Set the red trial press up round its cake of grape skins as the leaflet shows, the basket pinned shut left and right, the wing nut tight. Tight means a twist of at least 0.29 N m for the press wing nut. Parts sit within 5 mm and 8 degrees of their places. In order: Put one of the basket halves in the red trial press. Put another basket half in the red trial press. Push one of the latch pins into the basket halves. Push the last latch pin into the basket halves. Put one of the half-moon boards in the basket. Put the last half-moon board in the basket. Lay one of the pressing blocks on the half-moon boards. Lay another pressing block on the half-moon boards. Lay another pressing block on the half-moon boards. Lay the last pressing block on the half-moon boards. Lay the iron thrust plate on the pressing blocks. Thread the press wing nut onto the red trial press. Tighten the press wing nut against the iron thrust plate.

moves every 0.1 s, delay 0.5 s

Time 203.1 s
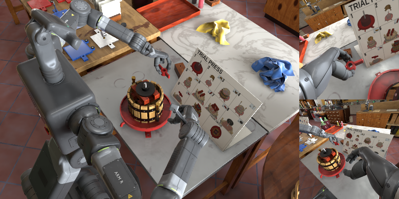C551 R518723411448574543564500577027t515526625i523567625m506568625r490540566l479539560e492687302 L512765515517594470413500451026t515475624i524434626m507433625r490457556l478458551e412697542

L481463460500516500500
L480465457499517500500
L480467458499518501500
L480473459499518501500
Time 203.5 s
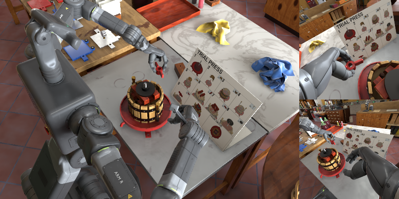C551 R518723411448574543564500577027t515526625i523567625m506568625r490540566l479539560e492687302 L505748500511594468405500469026t515475624i524434626m507433625r489457556l478458551e408686543

L482480463500517501500
L485491470499514500500
L489500478499512500500
L494504488499507500500e505501499
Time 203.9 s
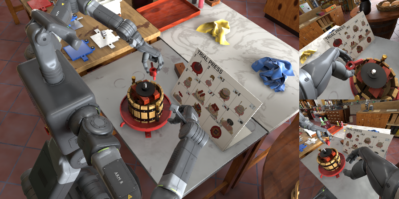C551 R518723411448574543564500577027t515526625i523567625m506568625r490540566l479539560e492687302 L498735484503594466400500491026t515475624i524434626m507433625r489457556l478458551e406678542

hold
L499499501
hold
hold
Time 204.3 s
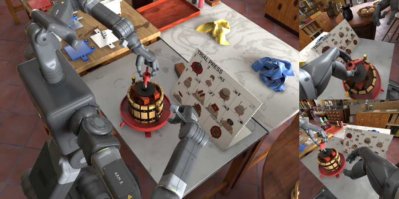C551 R518723411448574543564500577027t515526625i523567625m506568625r490540566l479539560e492687302 L491729470496594466401500512026t515475624i524434626m507433625r489457556l478458551e408675541

hold
hold
hold
hold
L499499502
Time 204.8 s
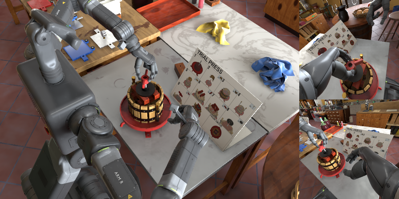C551 R518723411448574543564500577027t515526625i523567625m506568625r490540566l479539560e492687302 L490730468494594466401499516026t515475624i524434626m507433625r489457556l478458551e410675541

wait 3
L499503501501501499500
L499507501
L499508501501500499500
L500505502
L499503501
L499503501500501500500
